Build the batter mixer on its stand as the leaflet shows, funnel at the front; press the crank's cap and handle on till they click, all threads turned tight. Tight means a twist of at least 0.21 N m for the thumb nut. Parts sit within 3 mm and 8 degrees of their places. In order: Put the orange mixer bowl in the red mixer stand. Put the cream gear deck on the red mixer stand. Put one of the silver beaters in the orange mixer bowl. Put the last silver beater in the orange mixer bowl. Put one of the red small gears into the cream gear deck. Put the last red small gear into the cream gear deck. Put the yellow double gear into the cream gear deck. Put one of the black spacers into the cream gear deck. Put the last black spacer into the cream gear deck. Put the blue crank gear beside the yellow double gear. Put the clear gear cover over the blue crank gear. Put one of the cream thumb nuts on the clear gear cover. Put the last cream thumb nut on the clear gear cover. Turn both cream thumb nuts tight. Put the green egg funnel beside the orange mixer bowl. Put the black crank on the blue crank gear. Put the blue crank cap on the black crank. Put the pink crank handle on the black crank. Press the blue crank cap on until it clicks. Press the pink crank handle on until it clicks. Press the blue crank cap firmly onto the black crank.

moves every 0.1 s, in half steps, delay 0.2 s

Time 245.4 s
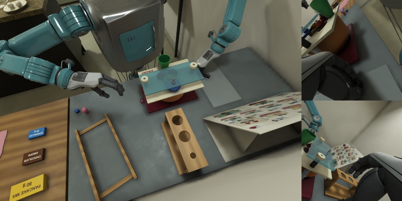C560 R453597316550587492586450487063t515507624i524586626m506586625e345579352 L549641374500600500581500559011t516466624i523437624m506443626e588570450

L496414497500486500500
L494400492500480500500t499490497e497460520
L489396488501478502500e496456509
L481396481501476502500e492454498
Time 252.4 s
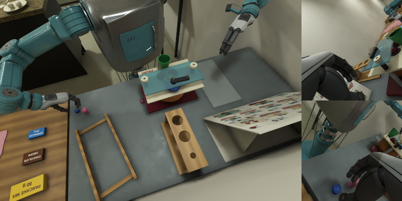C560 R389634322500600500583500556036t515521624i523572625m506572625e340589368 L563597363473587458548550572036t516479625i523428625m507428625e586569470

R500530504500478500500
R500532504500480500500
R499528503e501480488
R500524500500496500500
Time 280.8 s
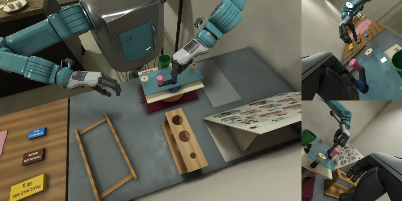C560 R452597317550586492585450487036t515521625i524572626m506572625e345576353 L512598335483598488583521551000t521456580i517449625m506456575e573552413

L493508495i500504499
L494494497i500503499
L497476499i500503499e491478500
L492458498i500501500
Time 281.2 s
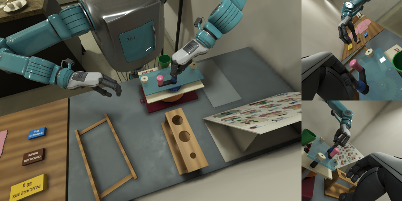C560 R453597316549587492586450487036t515521625i524572626m506572625e345576353 L511598334484598490584519551000t521456580i517452625m506456575e572551412

L479454495i500499500
L460464489
L440484484
L437498484i500498501e466482470
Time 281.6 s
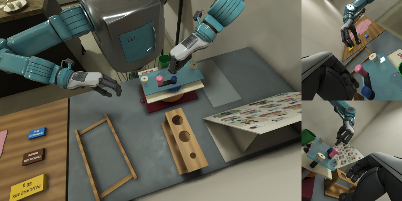C560 R453597316550587492586450487036t515521625i524572626m506572625e345577353 L508590333485598490584518551000t521456580i518454624m506456575e568546410

L452504487i500498501
L472504494
L488506499
hold
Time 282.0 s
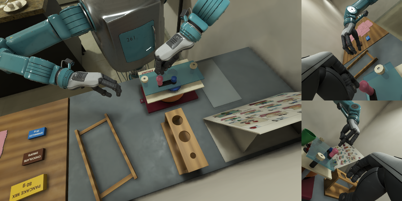C560 R453597316550586492586450487036t515521625i524572626m506572625e345576353 L497589330485598491584518551000t521456580i518453624m506456575e563543405

hold
L500500500
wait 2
L502506499
L502514499502500499500
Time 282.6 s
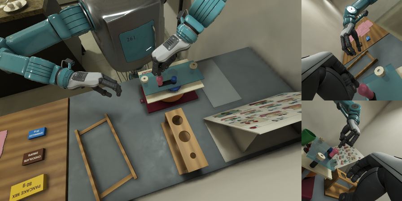C560 R453597316549587492586450487036t515521625i524572626m506572625e345576353 L496589330485598490584518551000t521456580i518453624m506456575e563543405

L502516499
L502514499
L504514500
L506516503
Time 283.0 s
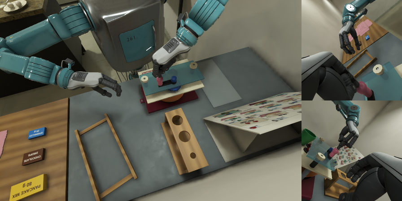C560 R453597316550587492586450487036t515521625i524572626m506572625e345576353 L496592330485598491584518552000t521456580i518453624m506456575e563545405

L508522502i499500500
L510528502501502497500
L510534502
L512536501
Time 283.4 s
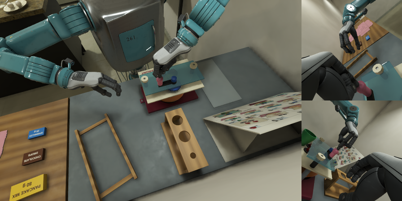C560 R453597316550586492585450487036t515521625i524572626m506572625e345576353 L497592330484598490584519551000t521456580i517451625m506456575e564546405

L512538501
L511536499
L509528500i500503499
L508520498i500504499
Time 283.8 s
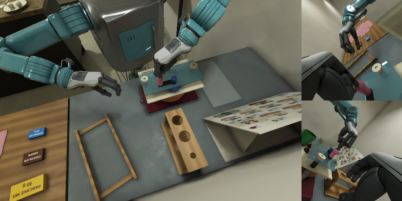C560 R452597317550586492585450487036t515521625i524572626m506572625e345576353 L497592331483598489584520551000t521456580i517449625m506456575e565547406

L503512496i501505498e492490498
L496504497i501507498
L494492497i501505498
L494482497
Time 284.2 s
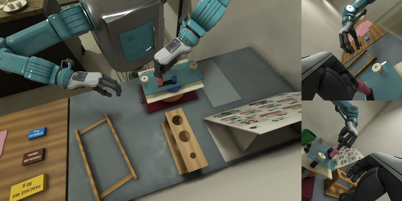C560 R453597316549587492586450487036t515521625i524572626m506572625e345577353 L497592330485598491584518551000t521456580i517453624m506456575e563545405

L495482498i500499500
Li499497501
hold
hold
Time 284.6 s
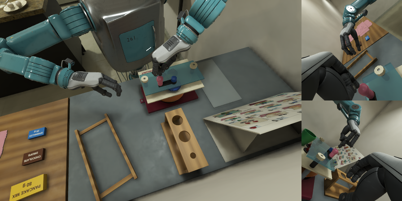C560 R453597316550587492586450487036t515521625i524572626m506572625e345576353 L496590330486599491584517551000t521456580i517453624m506456575e562544405

L516496505
L534494509
L556496516
L566504517e534510534
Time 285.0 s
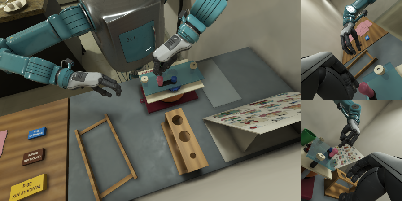C560 R453597316550587492586450487036t515521625i524572626m506572625e345576353 L499589331486599491584517551000t521456580i517453624m506456575e564544407

L550520514501498502500
L526536507
L510542502500500500500
L504534500
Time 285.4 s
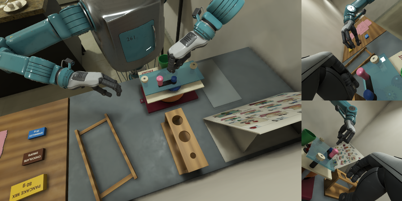C560 R453597316550586492586450487036t515521625i524572626m506572625e345576353 L509592334485598491584518552000t521456580i517453624m506456575e570547412

L503524501
L501516502
L503514501
L504518500i499497501
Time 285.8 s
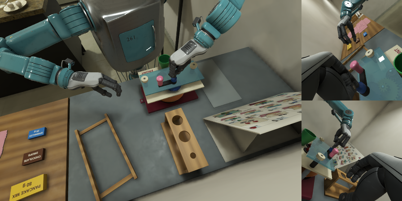C560 R453597316550587492586450487036t515521625i524572626m506572625e345576353 L510598334485598490584518551000t521456580i517453624m506456575e571550412

L507524501
L508530502
L510536502i500499501
L510542502i499497501
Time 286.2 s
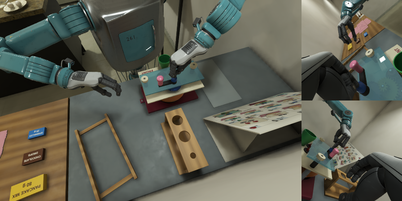C560 R453597316550586492585450487036t515521625i524572626m506572625e345576353 L511598334484598489584519551000t521456580i517452624m506456575e572551412

Li500498501
Li500499500
R503502496 L504534498i500501499
L501524497i500502499e494494492
